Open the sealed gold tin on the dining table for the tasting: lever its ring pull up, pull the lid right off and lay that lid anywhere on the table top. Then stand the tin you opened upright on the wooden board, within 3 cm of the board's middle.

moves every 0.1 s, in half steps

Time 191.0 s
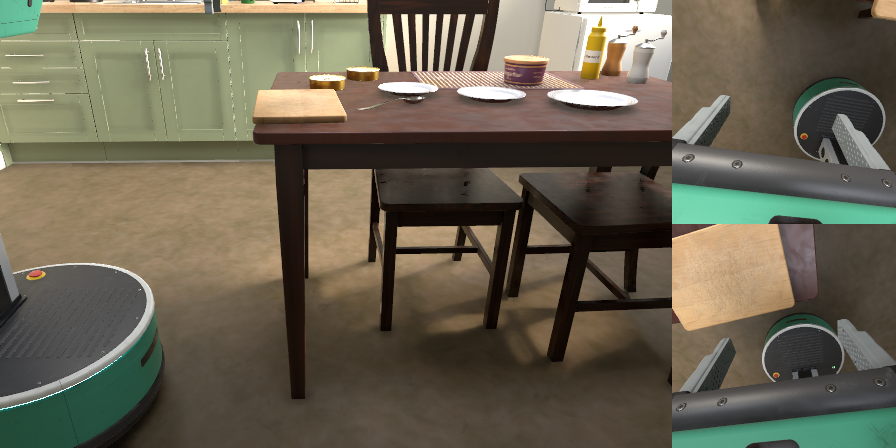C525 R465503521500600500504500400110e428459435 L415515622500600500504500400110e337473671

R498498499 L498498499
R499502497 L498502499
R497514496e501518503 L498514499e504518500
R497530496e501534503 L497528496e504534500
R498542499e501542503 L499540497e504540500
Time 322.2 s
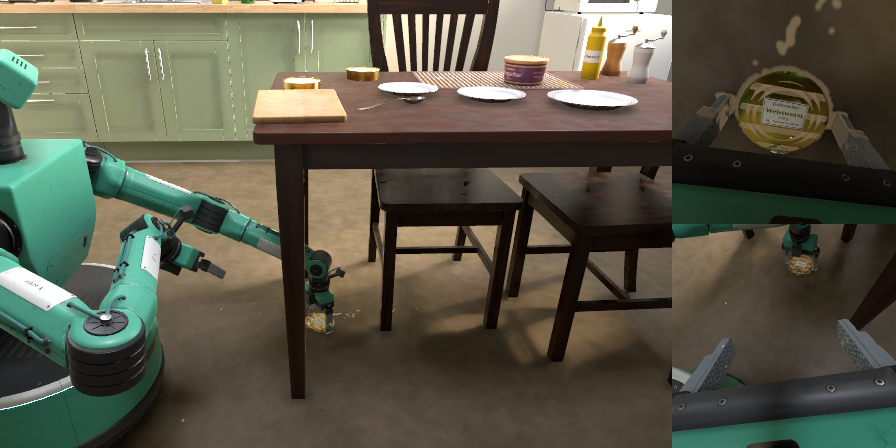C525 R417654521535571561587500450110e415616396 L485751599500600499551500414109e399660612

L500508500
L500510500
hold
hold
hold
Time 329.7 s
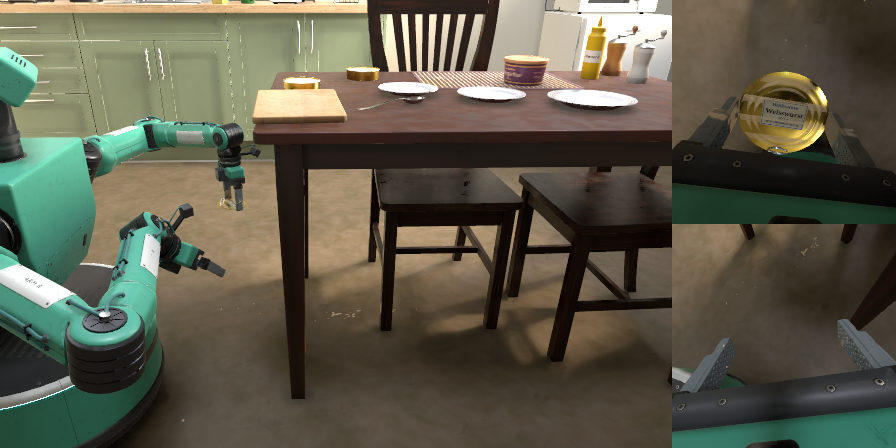C525 R417653522535571561587500450110e415614396 L417654620500600500550500414092e340612671

R498474499e498476499 L498474499e502476501
R498468499e499470497 L500466500e504472500
R501460498e499462497 L500460500e503462499
R501458498e498458499 L498456499e503458499
R498452499e500454500 L498450499e503456499
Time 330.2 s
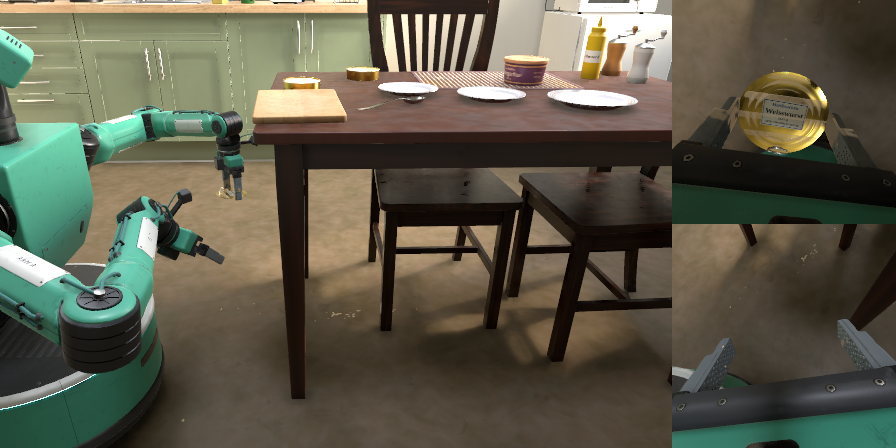C525 R417643521535571561587500450110e415604396 L417644620500600500550500414092e340603671

R498446499e500452500 L498446499e504456500
R498450499e500456500 L498450499e504460500
R498458499e500462500 L501456498e504466500
R500460500e500464500 L501460498e504466500
R500462500e500466500 L498462499e503466499
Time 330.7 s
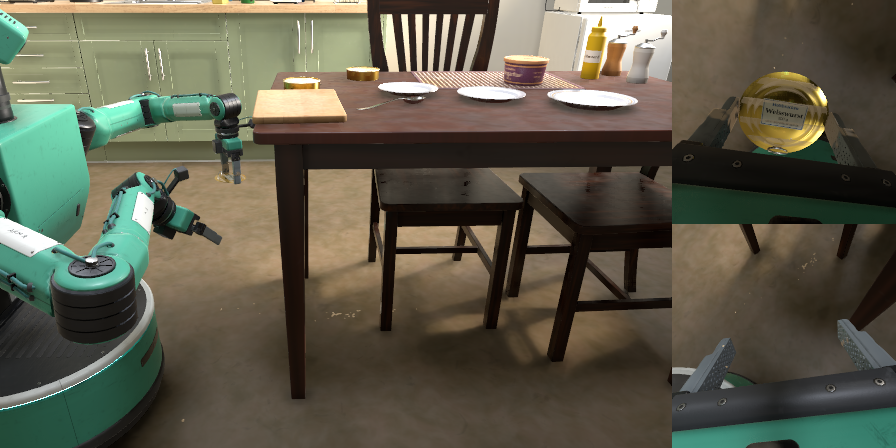C525 R417630521535571561587500450110e415592396 L418631620500600500550500414092e340591671

R498464499e498466499 L498464499e503464499
R498460499e498460499 L498458499e503460499
R499456497e498456499 L498454499e503458499
R501454498e498456499 L498452499e503456499
R498454499e500456500 L498454499e505454498
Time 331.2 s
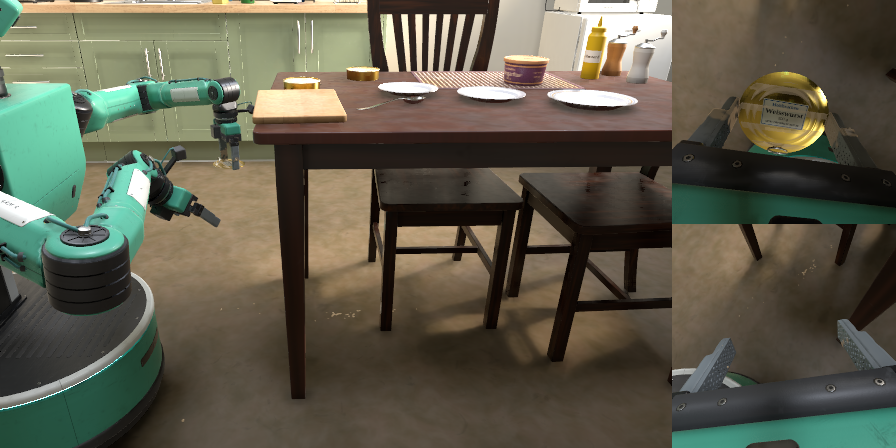C525 R417619521535571561587500450110e415581396 L417620620500600500550500414092e340580671

R498458499e500460500 L500458500e505458498
R498460499e500462500 L500458500e503462499
R500460500e500462500 L499460497e503464499
R498456499e500458500 L499456497e503460499
R498454499e498458499 L498452499e504458500
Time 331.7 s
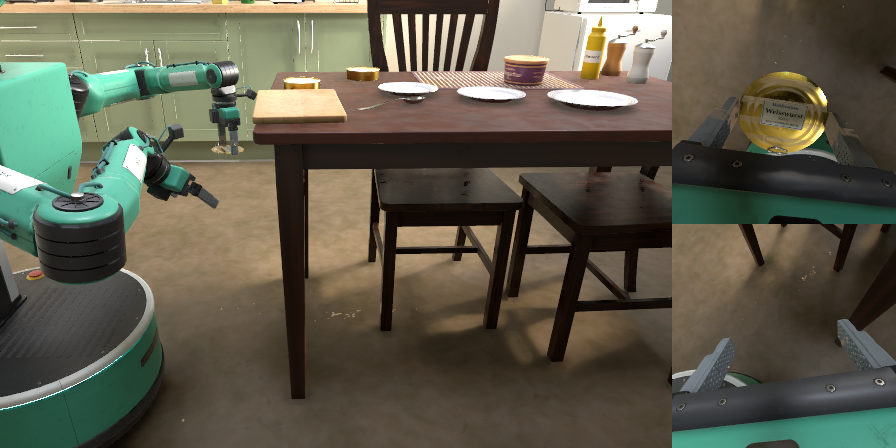C525 R417608522535571561587500450110e415569396 L417609620500600500550500414092e340568671

R499454497e498456499 L498452499e503458499
R501456498e498456499 L498456499e503456499
R498456499e500458500 L498456499e503456499
R498454499e500456500 L498452499e504458500
R498460499e500462500 L499458497e504466500
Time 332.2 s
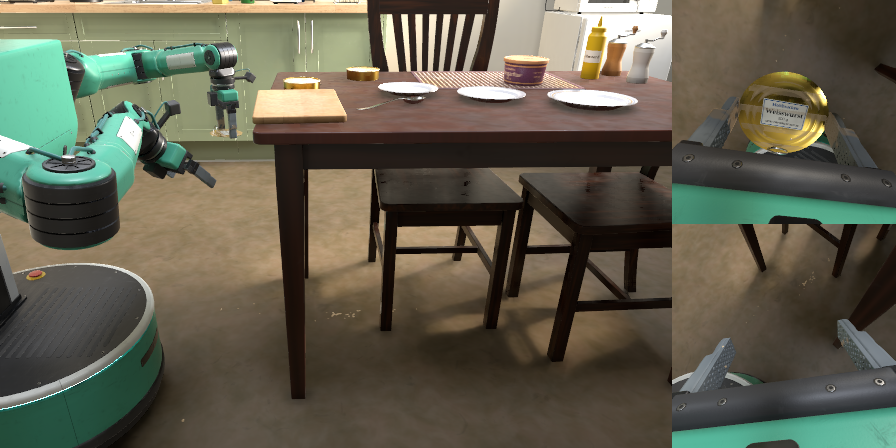C525 R417595521535571561587500450110e415557396 L417596620500600500550500414092e340556671

R498466499e500468500 L499466497e503468499
R498462499e500464500 L498462499e503464499
R498462499e498466499 L498462499e503464499
R498458499e498462499 L498458499e504462500
R501456498e498456499 L500454500e504458500
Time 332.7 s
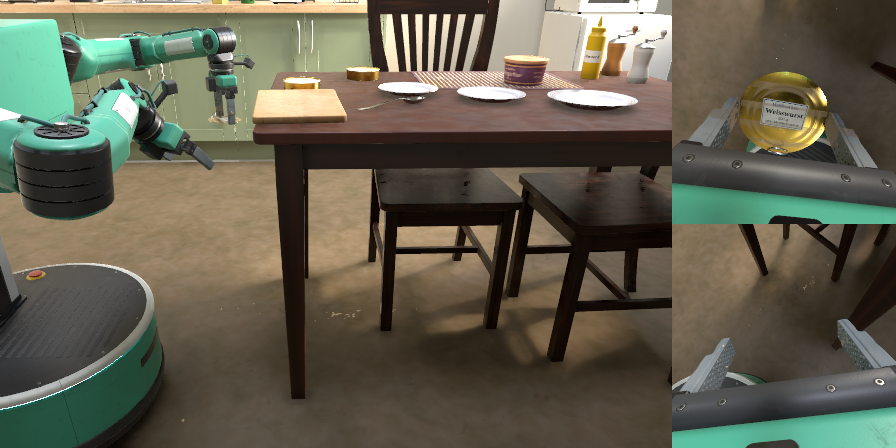C525 R417585522535571561587500450110e415547396 L417586620500600500550500414092e340546671

R499456497e498456499 L498454499e504458500
R498458499e500462500 L499458497e504462500
R498462499e500464500 L499460497e504466500
R498466499e500468500 L498464499e503470499
R498464499e498466499 L498464499e503466499
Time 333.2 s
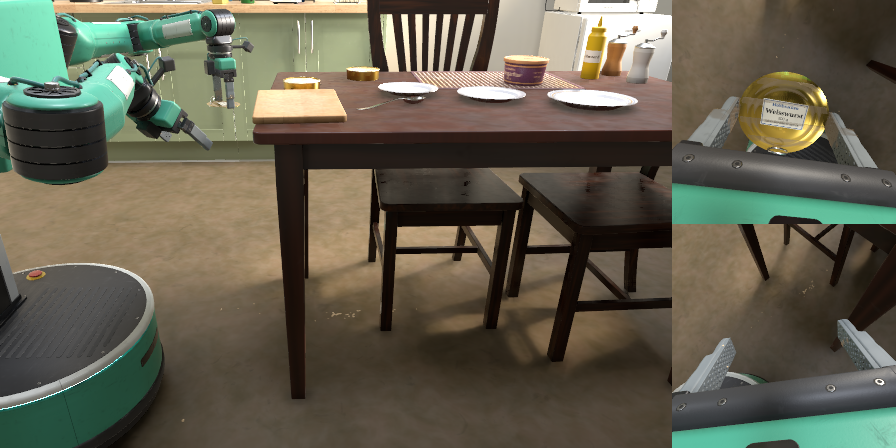C525 R417574522535571561587500450110e415536396 L417575620500600500550499414092e340535671

R498458499e498460499 L498458499e503460499
R499454497e498456499 L498452499e504458500
R499458497e498460499 L498458499e504462500
R498460499e500462500 L499460497e504464500
R498462499e500464500 L499460497e504464500
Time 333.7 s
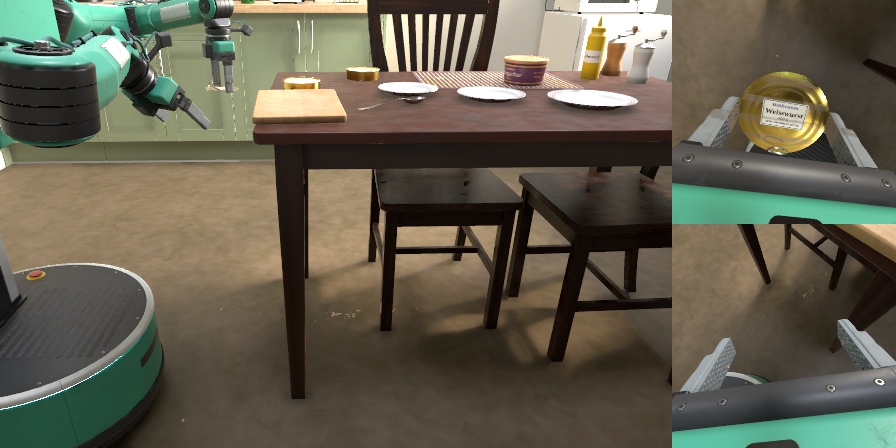C525 R417563521535571561587500450110e415524396 L418564620500600500550500414092e340524671

R498468499e498470499 L498466499e503468499
R498470499e498470499 L498468499e503466499
R498472499e498470499 L498472499e503464499
R499476497e498476499 L498476499e505472498
R499482497e499484497 L498482499e505486498
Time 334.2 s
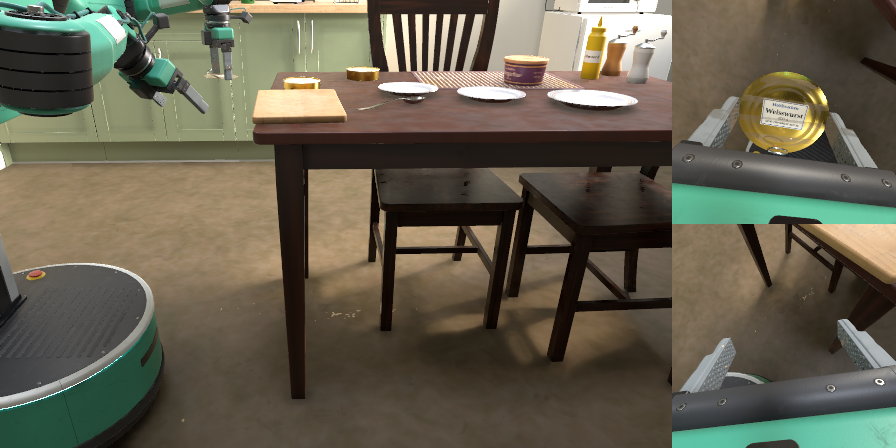C525 R417555521535571561587500450110e415516396 L417556620500600500550500414092e340514671

Re500492500 Le503496499
R498494499
hold
hold
hold
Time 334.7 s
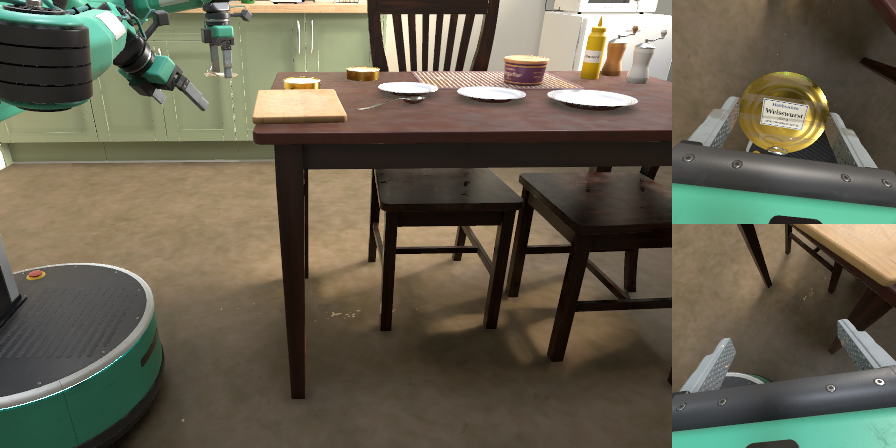C525 R417554521535571561587500450110e415515396 L418556621500600500550500414092e340513671

hold
hold
hold
hold
R498496499 L499494497
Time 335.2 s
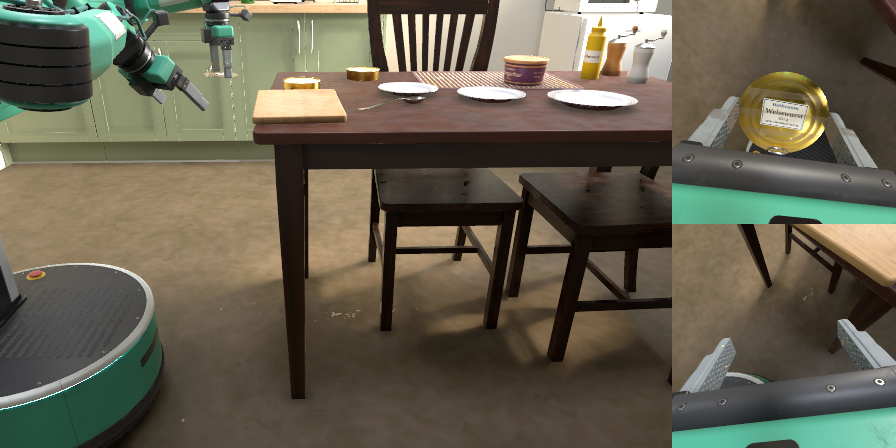C525 R417554521535571561587500450110e415515396 L418555621500600500550500414092e340513671

R498488499e500490500 L499486497e504490500
R498474499e498476499 L498472499e504476500
R498462499e498464499 L496462498e504466502
R499464497e498464499 L496464498e504464500
R499476497e498476499 L498474499e504478500
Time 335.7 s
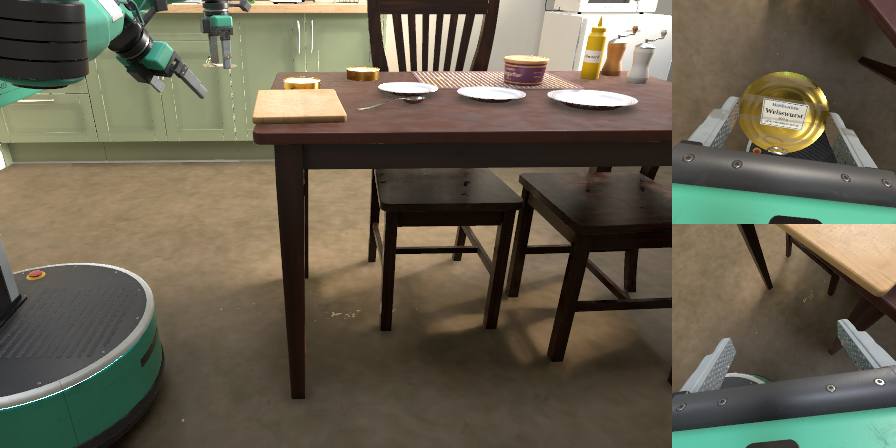C525 R417548522535571561587500450110e415508396 L417548620500600500550500414092e340506671

Le505492498
hold
hold
hold
hold
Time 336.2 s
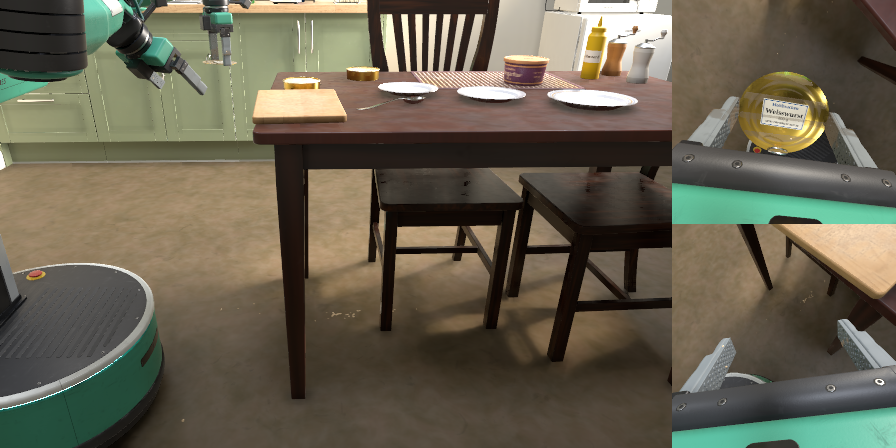C525 R417546522535571561587500450110e415507396 L418547621500600500550500414092e340505671

hold
hold
hold
hold
hold
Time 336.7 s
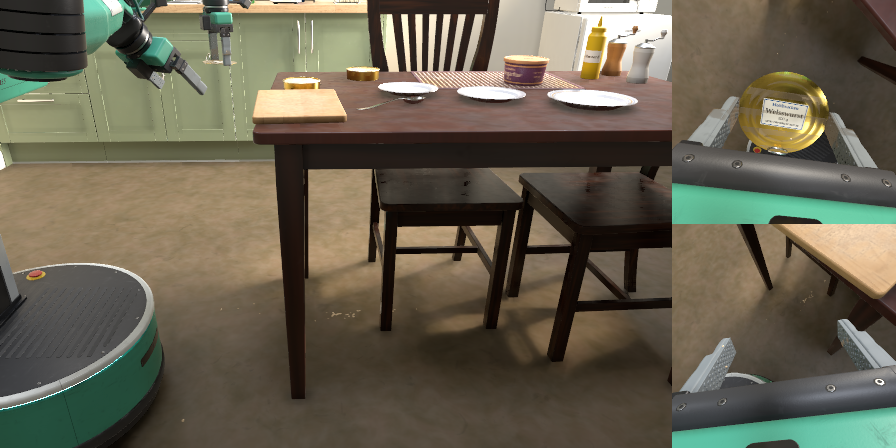C525 R417546522535571561587500450110e415507396 L417547621500600500550500414092e340505671

hold
hold
R521498533 L540500514
R544498567 L581504530
R553500581 L597508538
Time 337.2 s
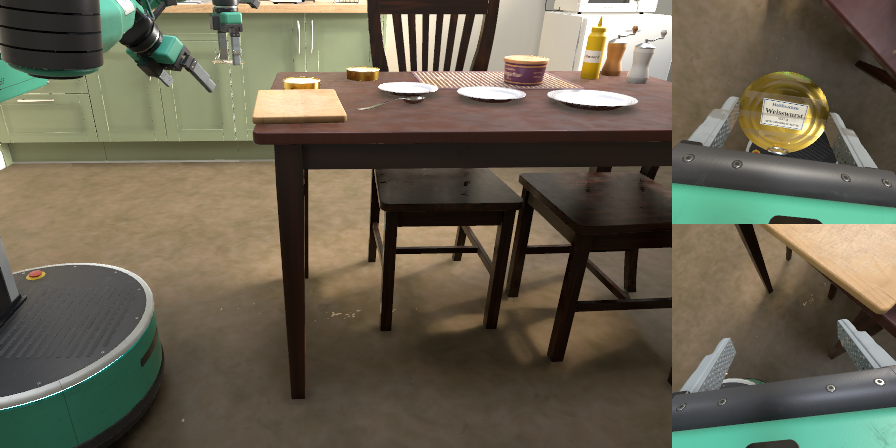C525 R422546529535571561587500450110e419508404 L426548624500600499550499414092e346509669

R552498580e533498573 L597506538
R549496576e528492573 L595502534
R549496576501500498500e525492575 L595502534
R551498577 L596504537503500499500
R551498577 L596504537
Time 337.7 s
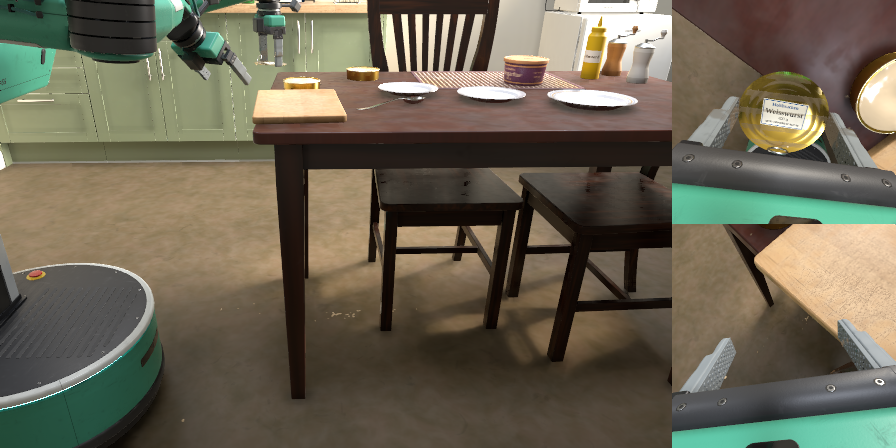C525 R437547552535571561587500450110e427506425 L453550634499600499550500414092e367515661

R551496577 L590506534e574498461
R551496577 L585508532e567494460
R551498577 L566518524e554502464
R551498577 L544530515e537512472
R549498576 L530534511
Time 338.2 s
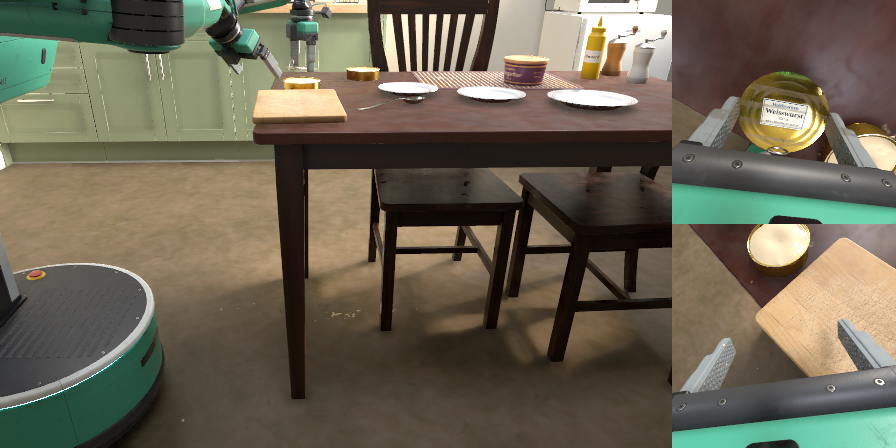C525 R451547574535571561587500450110e429506447 L474555642499600500550500414092e382516652

R546498573 L523534507
R542504564 L513528505
R536508554 L504520500
R528512546 L498512499
R521512538e491504549 L496506498
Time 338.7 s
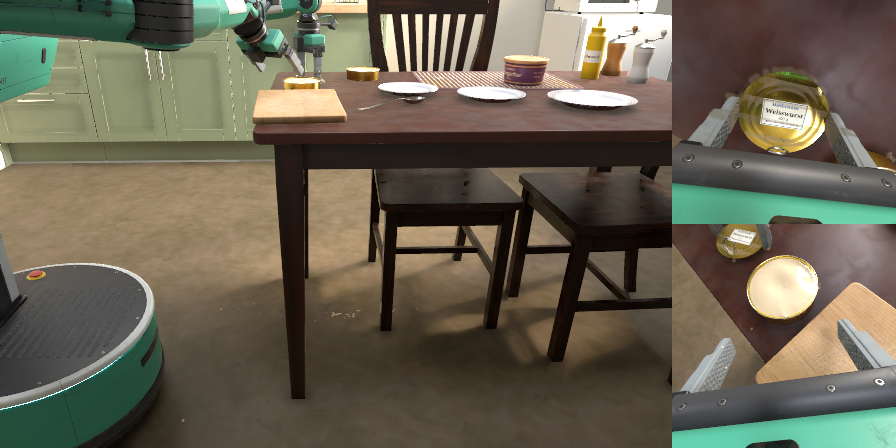C525 R462549591535571561587500450110e427508465 L477563643500600500550500414092e385519650

R512508522e494502530 L498502499
hold
R499498497
hold
R498498499
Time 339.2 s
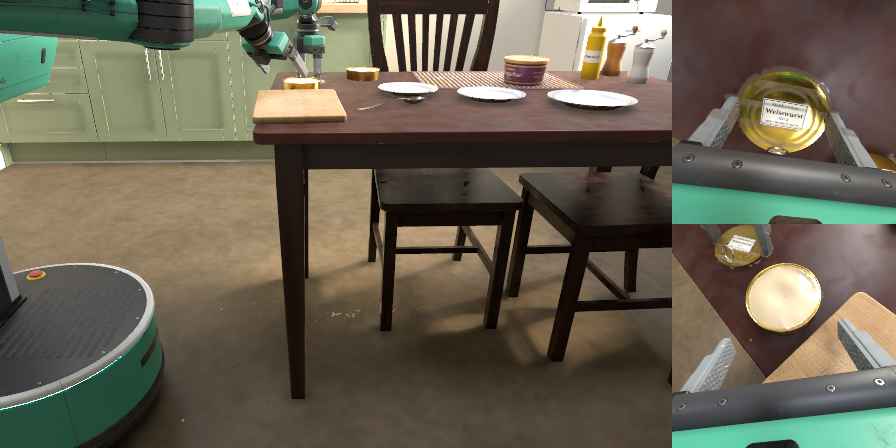C525 R464550594535570562587500450110e427507469 L477563644500600500550500414092e384519650

hold
hold
L498498499500500500514
hold
hold
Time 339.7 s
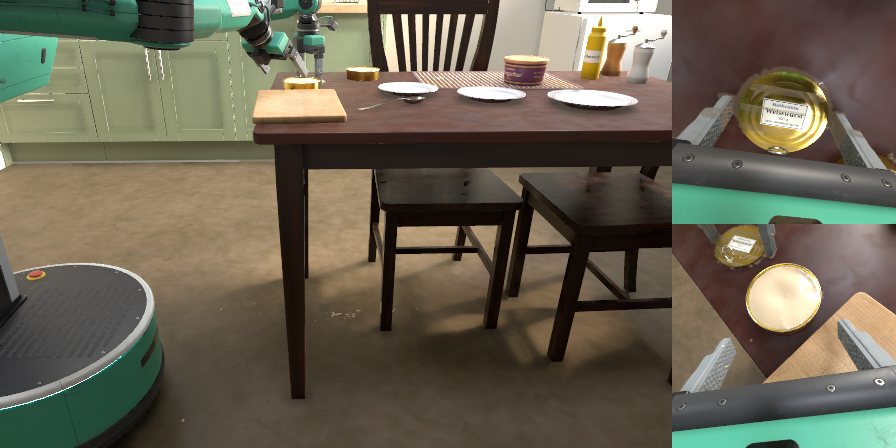C525 R464550594536570562587500450110e427508469 L478563644500600499550499414105e384519650

hold
L497494496
L497476496
R500498500 L498454499
R509508513 L493442505
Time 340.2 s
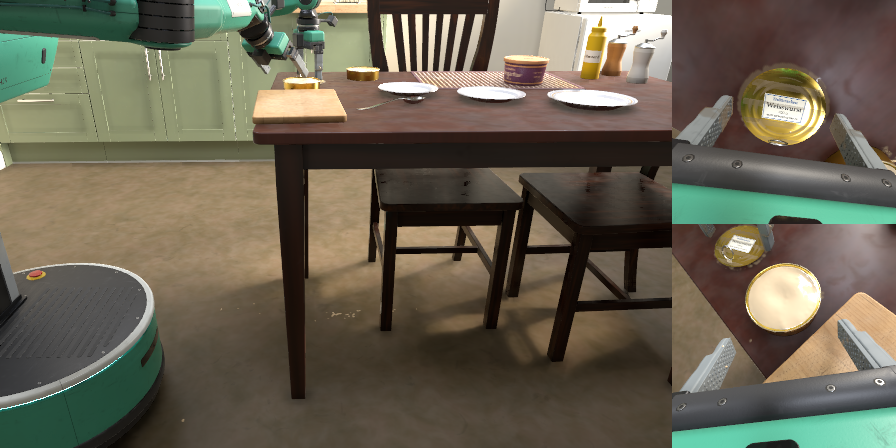C525 R465550595536570561587500450110e427508469 L477559644500600500550500414106e385517650

R519520530 L487436512
R522524536 L480430521
R521522533 L474424529
R518518527 L469418534
R515514523 L470424532e487466513
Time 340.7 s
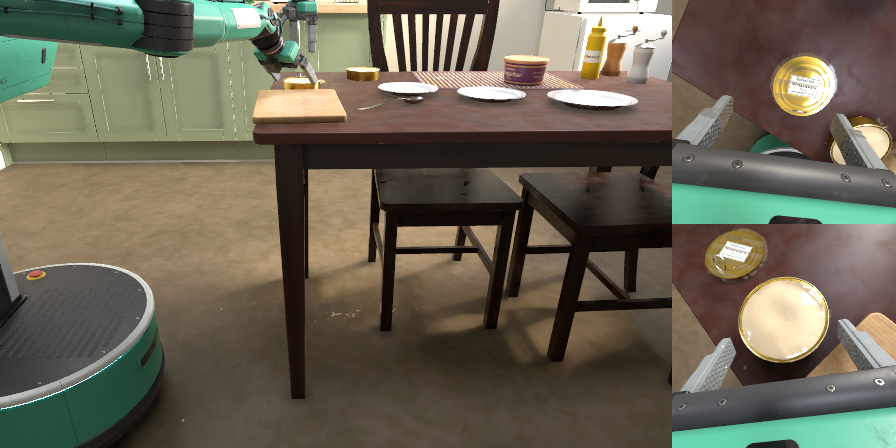C525 R470556604535571561587500450110e423512481 L472539651500600499550499414106e382510653

R511514519 L481454520502500501500
R510514516 L493482505
R512514517
R510512516
R502506510
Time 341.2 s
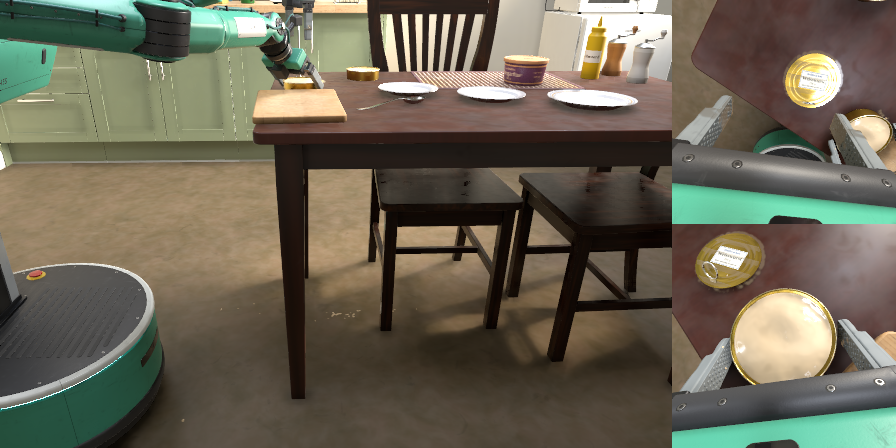C525 R474561609535571561587500450110e419515489 L470534653500600500550500414106e380507655

hold
hold
hold
hold
hold
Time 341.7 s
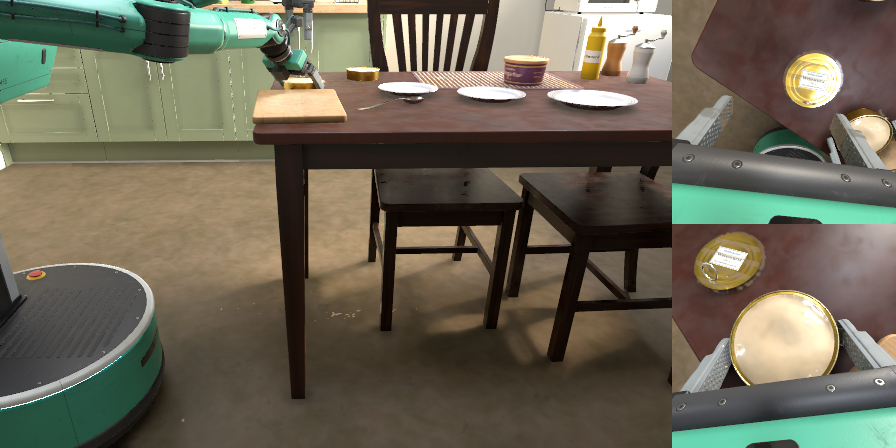C525 R474561610535570562587500450110e418515490 L470534653500600500550500414106e380507655

L497498496
L496498496
hold
L496496498
hold
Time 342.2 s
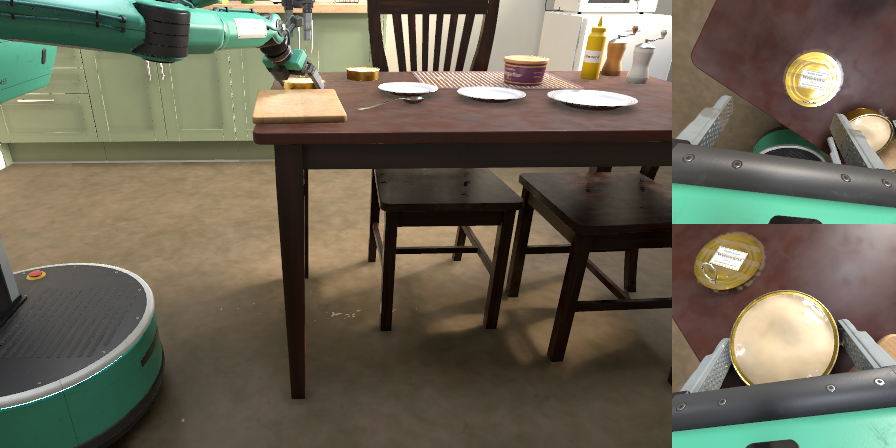C525 R474561610536570562587500450110e418515490 L469534653500600500550500414106e380507655

hold
hold
hold
hold
hold
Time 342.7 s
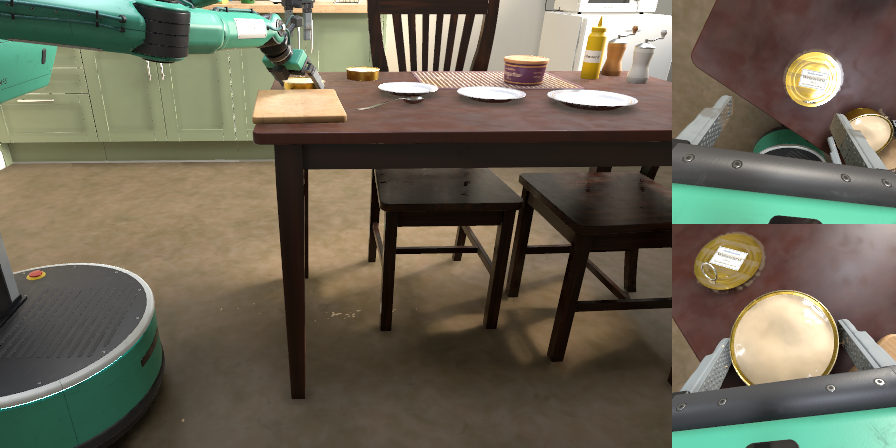C525 R474561610536570562587500450110e418515490 L469534653500600500550500414106e380507655

R498496499500500500496
hold
hold
R497498496500500500496
hold
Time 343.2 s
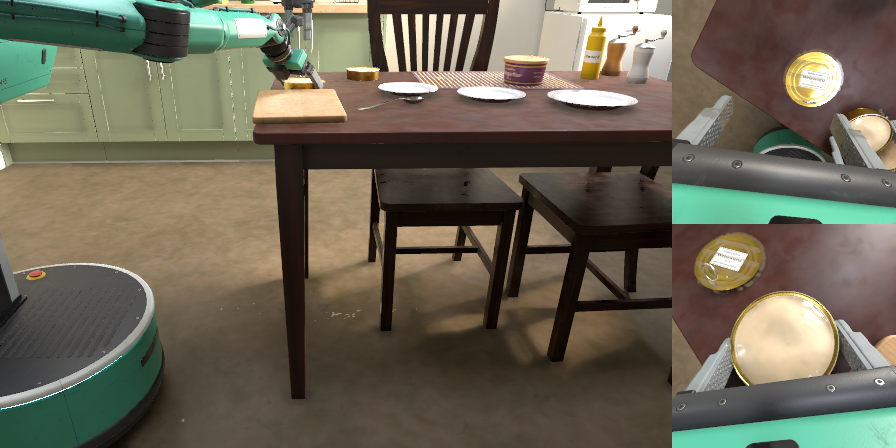C525 R474561610535571561587500450102e418515490 L469534653500600500550500414106e380507655

R497498496500500500496
hold
hold
hold
R497496496501500498496
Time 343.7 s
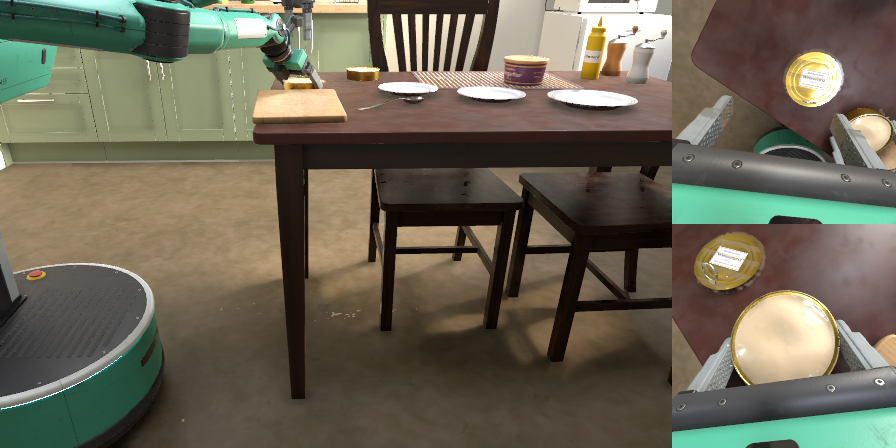C525 R474561610535571561587500450100e418515490 L469534653500600500550500414106e380507655

hold
hold
hold
hold
R498496499500500500500
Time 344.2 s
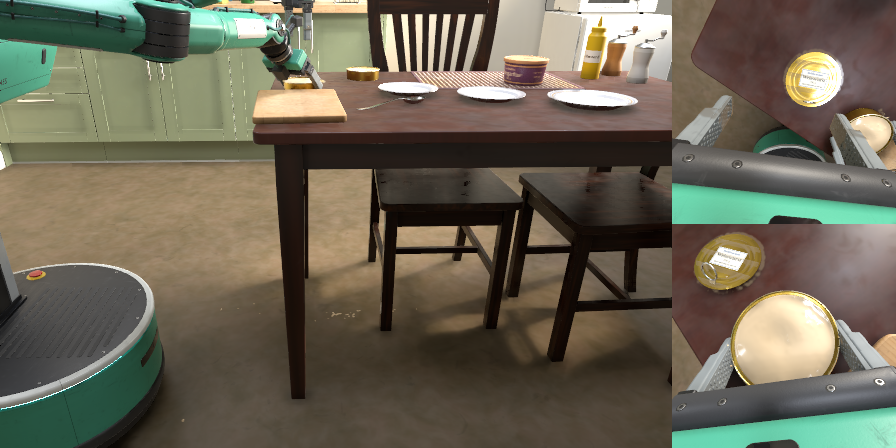C525 R474561610536570562587500450100e418515489 L469534653500600500550500414106e380507655

hold
hold
R496494498
hold
hold
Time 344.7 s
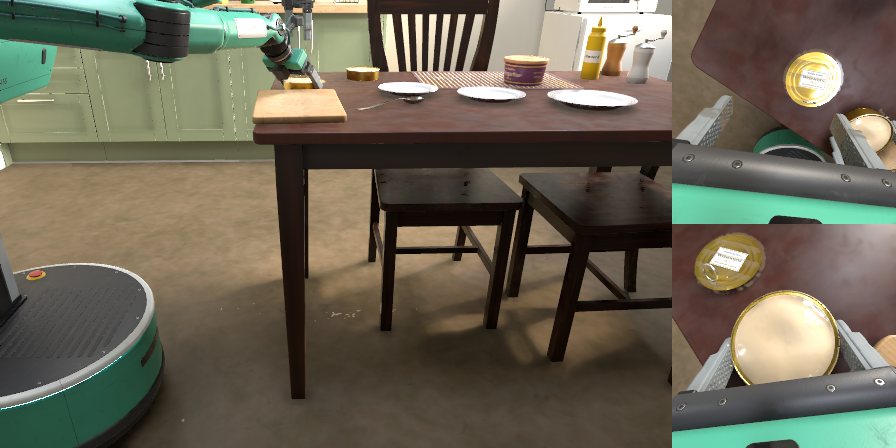C525 R474561610535570561587500450100e418515490 L469534653500600500550500414106e380507655

hold
hold
hold
hold
hold
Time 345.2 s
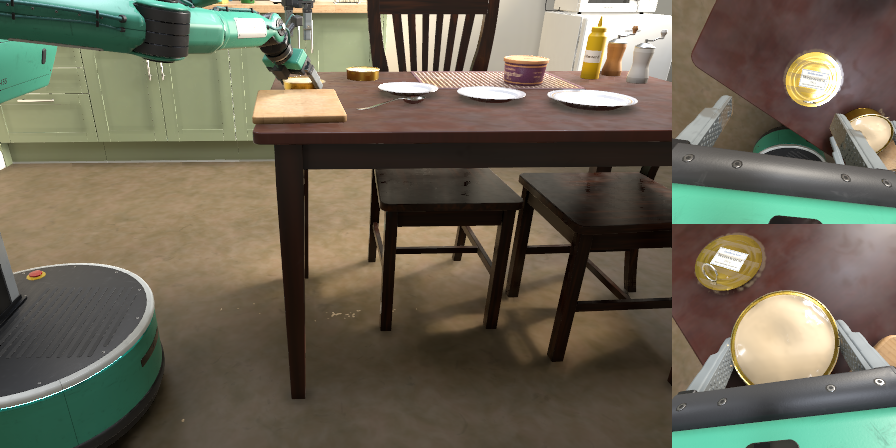C525 R474561610535570561587500450100e418515490 L469534653500600500550500414106e380507655

hold
hold
hold
R497496496500500500490
hold
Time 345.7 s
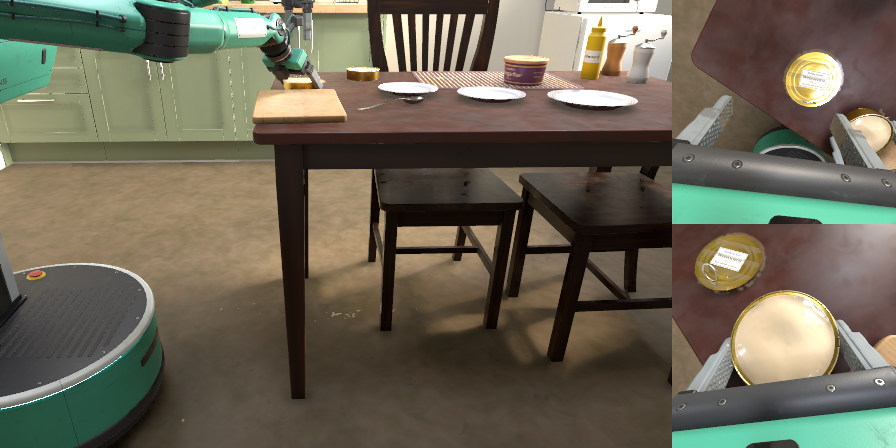C525 R474561610535571561587500450100e418515490 L469534653500600500550500414106e380507655

R498494499
R498490499
R496480498
R497474496
R497472496
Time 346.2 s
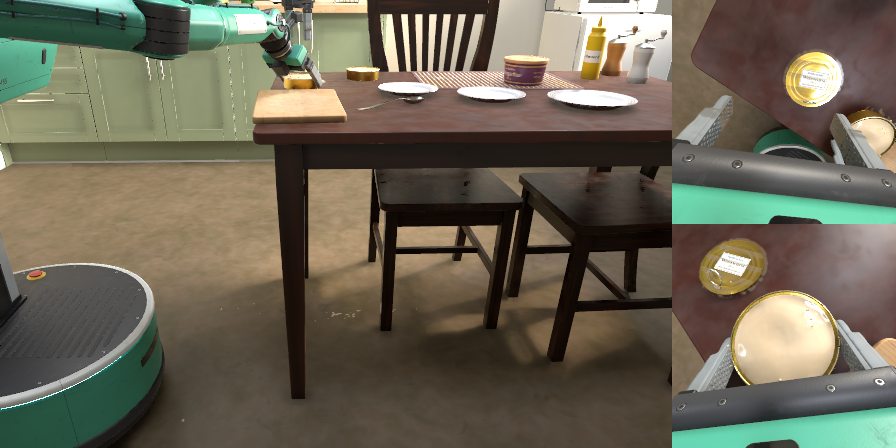C525 R474558610535571561587500450100e419513490 L469534653500600500550500414106e380507655

R497472496e501484503
R497478496
R496486498
hold
R496494498
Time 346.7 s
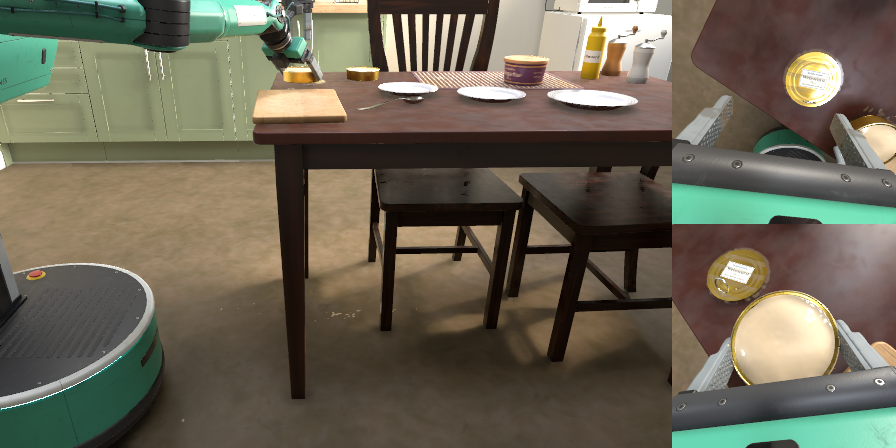C525 R474554610535571561587500450100e419511489 L469534653500600500550500414106e380507655

hold
hold
hold
hold
hold
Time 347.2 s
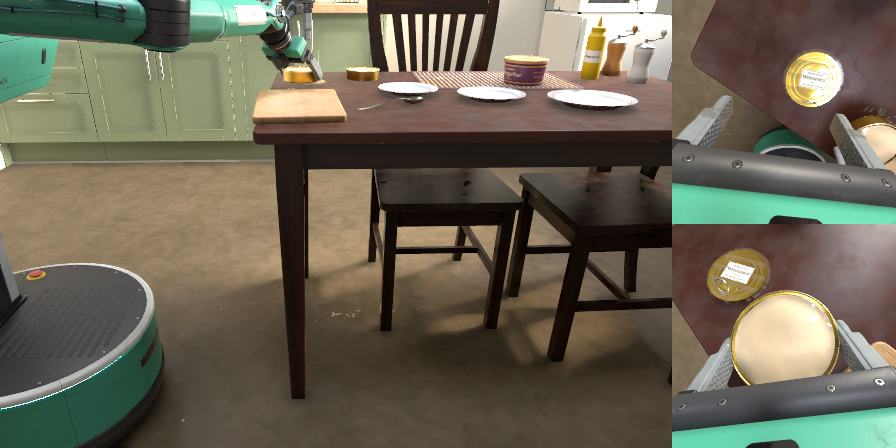C525 R474554610535571561587500450100e419510489 L469534653500600500550500414106e380507655

hold
hold
hold
hold
hold
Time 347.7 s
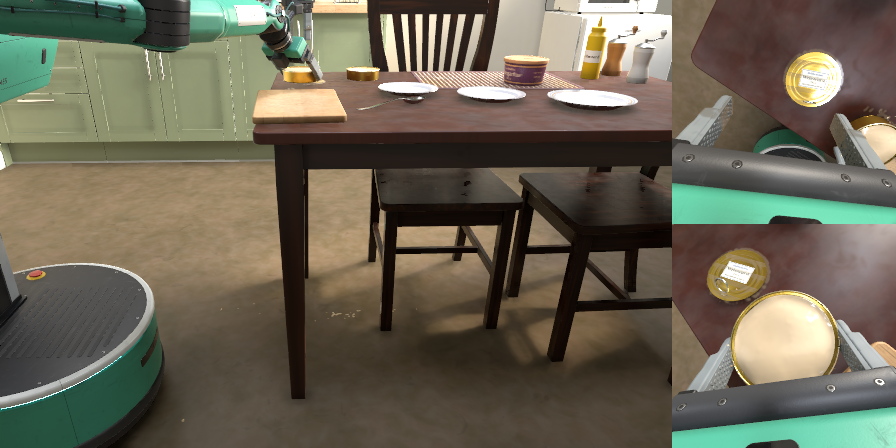C525 R474554610535571561587500450100e419511489 L469534653500600500550500414106e380507655

hold
R498496495
R497496492
R497496487
R498496481
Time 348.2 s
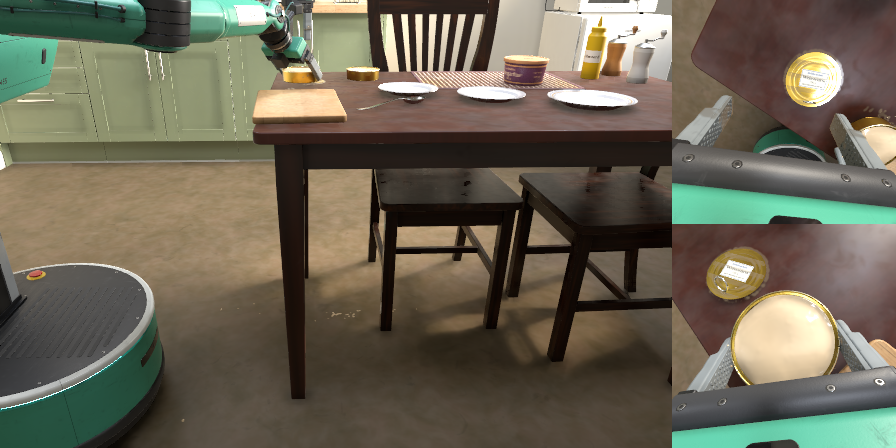C525 R474554609535571561587500450100e420511488 L469534653500600500550500414106e380507655

R499496470
R499496462
R498496450
R498496441e520496443
R499496430
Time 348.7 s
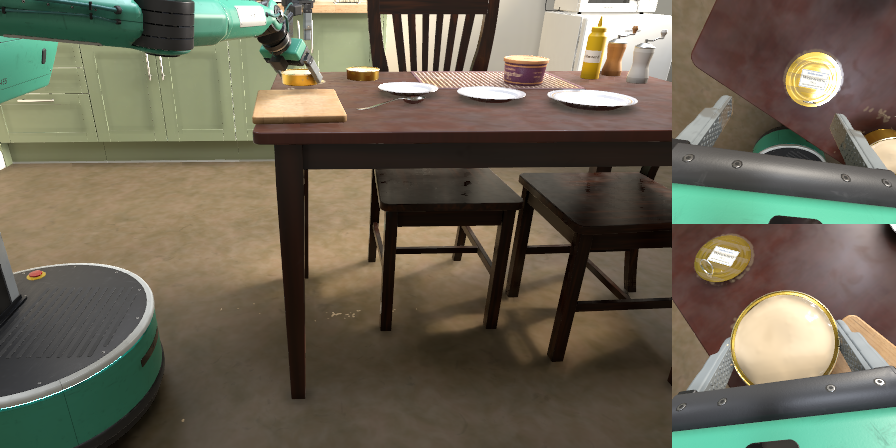C525 R474554598536570561587500450100e425510475 L469534653500600500550500414106e380507655

R499496423
R499498419
R499498417
R499498417e507498423
R499496421
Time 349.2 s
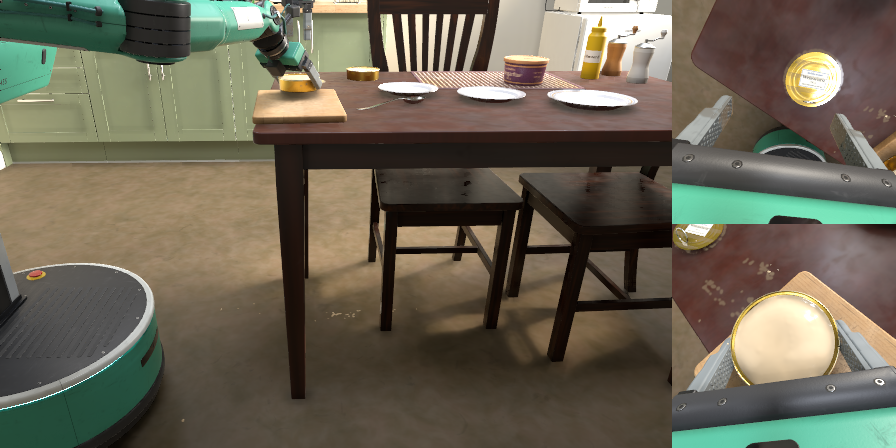C525 R475554575536570561587500450100e429510452 L469534653500600500550500414106e380507655

R499496430
R498498436
R500498446
R498498459
R499498470
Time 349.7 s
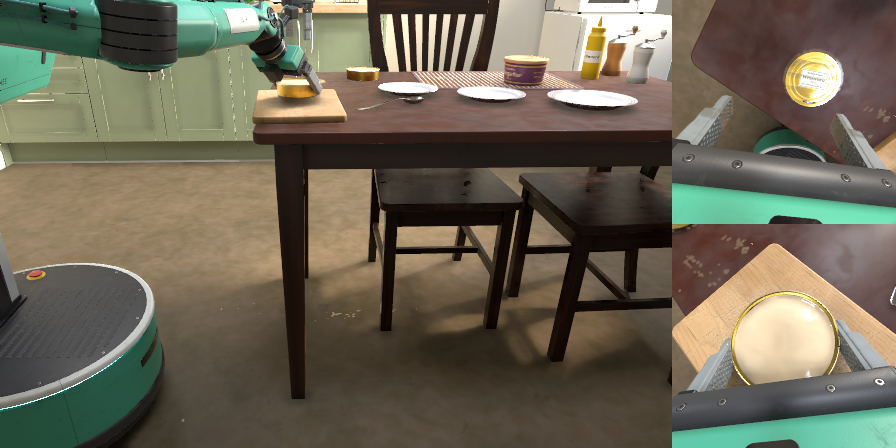C525 R475554560535571561587500450100e428511436 L469534653500600500550500414106e380507655

R499500479e498498486
R498502486e499498493
R497504492
R497506496
R498506499
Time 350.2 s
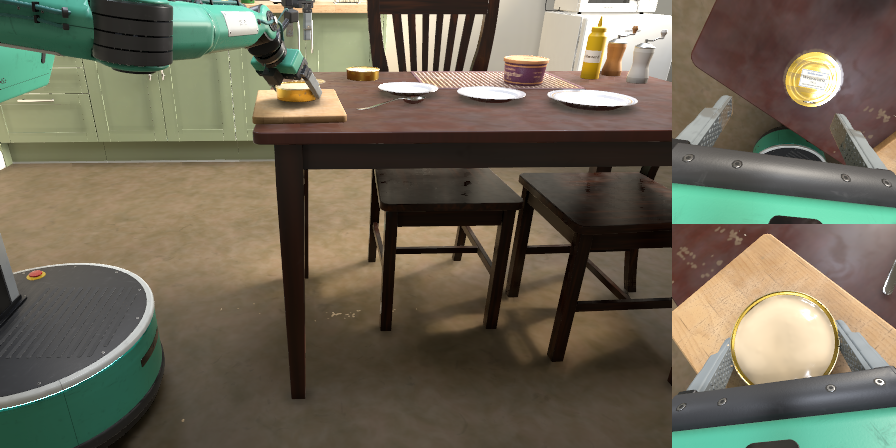C525 R475556557535571561587500450100e428511433 L469534653500600500550500414106e380507655

R498504499
R497502496
R497500496
hold
R498498499
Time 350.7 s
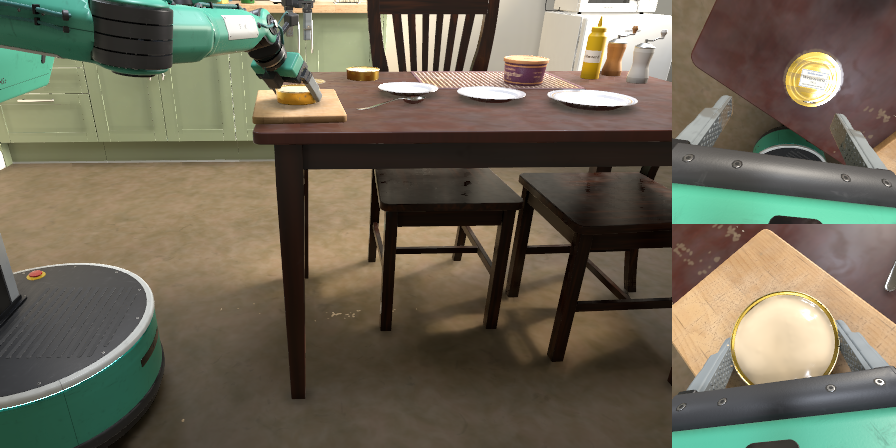C525 R475557556535571561587500450100e428512433 L469534653500600500550500414106e380507655

hold
hold
hold
hold
hold
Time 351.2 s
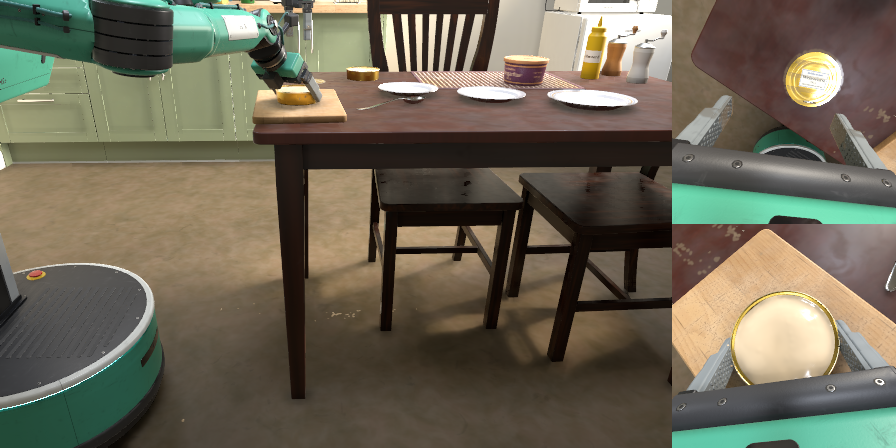C525 R475557557535571561587500450100e428512434 L469534653500600500550500414106e380507655

hold
hold
R498498499501500498510
hold
R496496498500500500500
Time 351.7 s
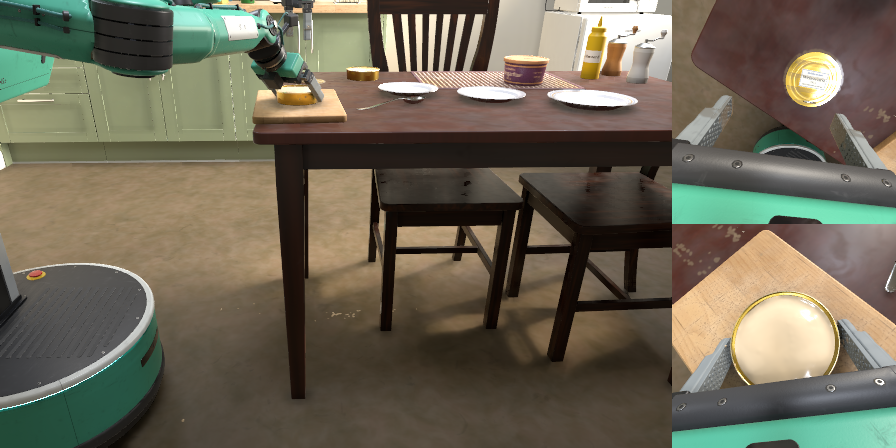C525 R475557557536570562587500450110e428512434 L469534653500600500550500414106e380507655

hold
R494492490
R486482475
R479472462
R476468459
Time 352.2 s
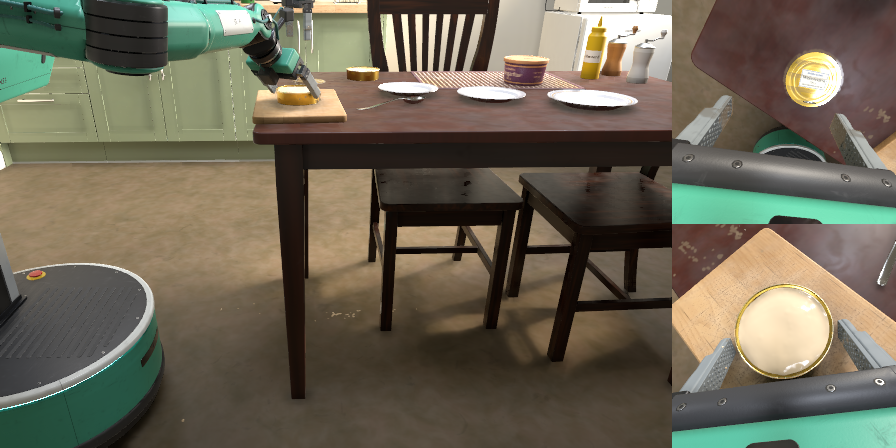C525 R473554552536570561587500450110e427510428 L469534653500600500550500414106e380507655

R475462461
R472450454e491470451
R469440451e489462447
R468436448
R476448459
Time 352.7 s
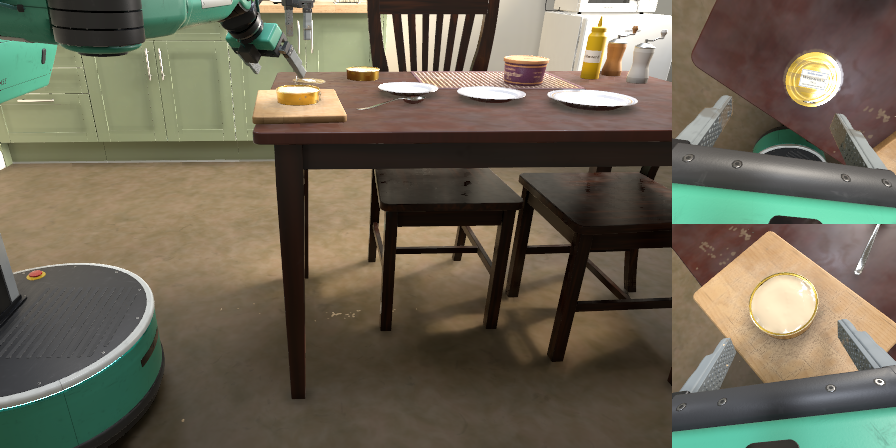C525 R465540539536570561587500450110e424502414 L469533653500600500550500414106e380507655

R488478480
hold
hold
hold
hold
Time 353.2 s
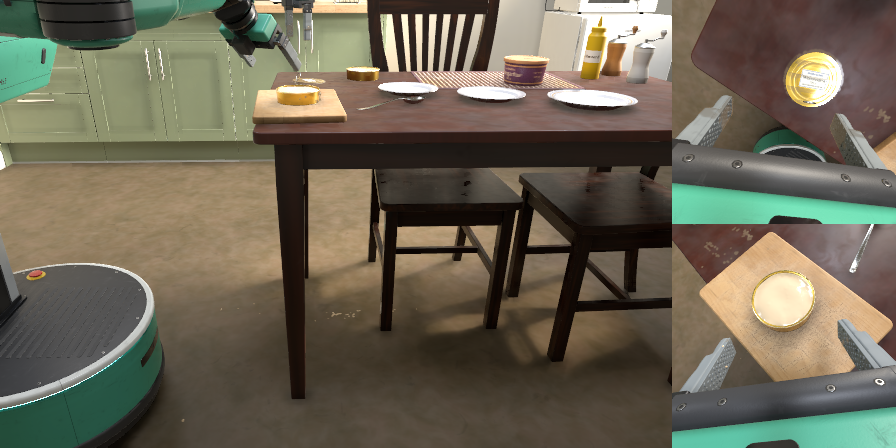C525 R464537537536571561587500450110e423501412 L469534653500600500550500414106e380507655

hold
hold
R499500497
hold
hold
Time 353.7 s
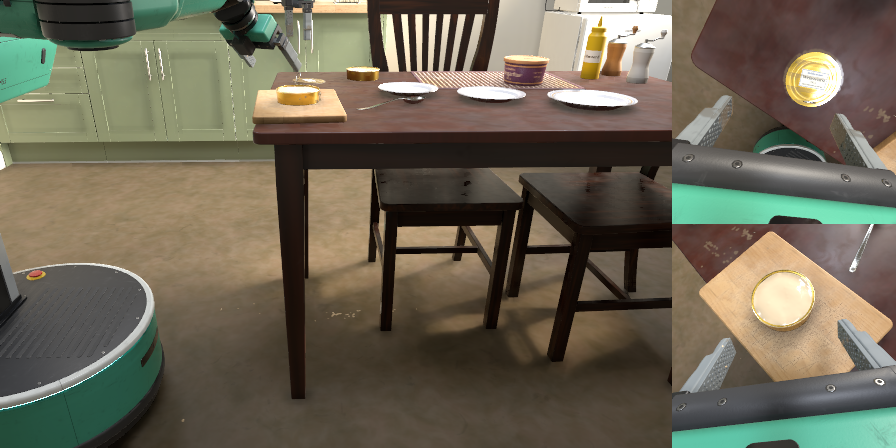C525 R464537537536571561587500450110e423501412 L469534653500600500550500414106e380507655

hold
hold
hold
hold
hold
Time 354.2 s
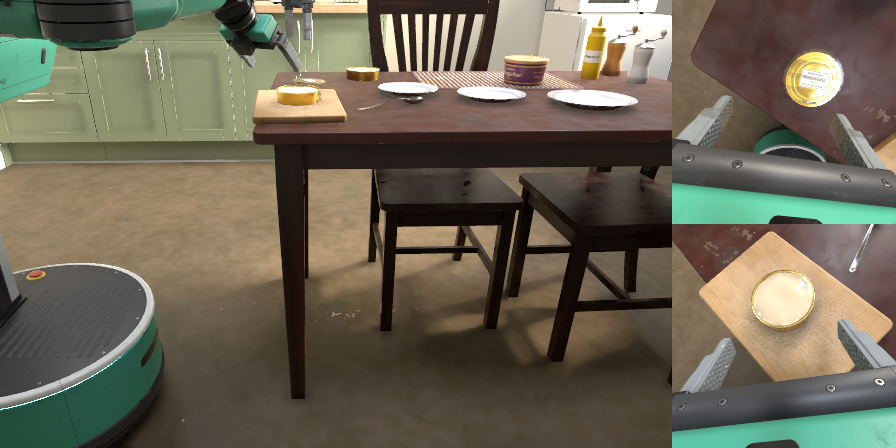C525 R464537537536571561587500450110e423501412 L469534653500600500550500414106e380507655

hold
hold
R498498499
hold
hold
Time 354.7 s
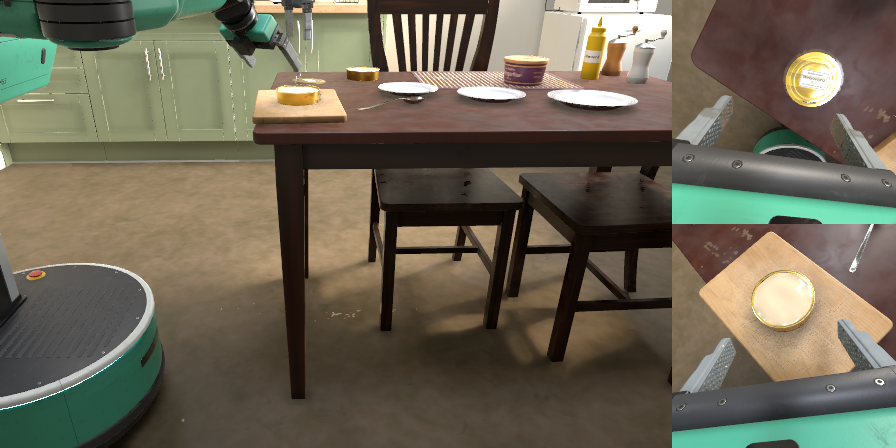C525 R464537537536571561587500450110e423501412 L469534653500600500550500414106e380507655

hold
hold
